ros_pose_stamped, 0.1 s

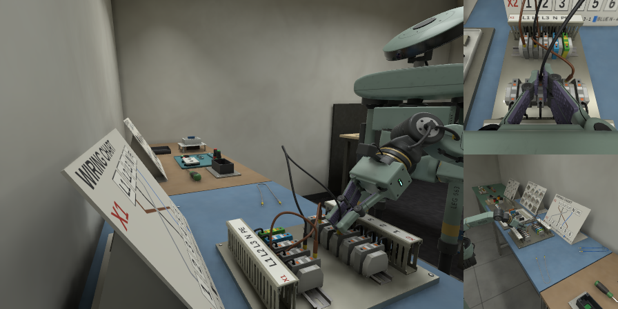R 727 6 87, 70 -29 -65, -38 -93 0, 6. Base. Camera 1168 170 307, -67 -72 -19, -73 69 -2
pose: {position: {x: 0.7274, y: 0.0060, z: 0.0872}, orientation: {x: 0.892, y: -0.176, z: 0.408, w: 0.081}}
gripper: {position: 0.0062}
base: {forward: 0.0000, left: 0.0000, turn_left: 0.000}

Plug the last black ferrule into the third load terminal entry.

pose: {position: {x: 0.7274, y: 0.0059, z: 0.0872}, orientation: {x: 0.892, y: -0.176, z: 0.408, w: 0.081}}
gripper: {position: 0.0203}
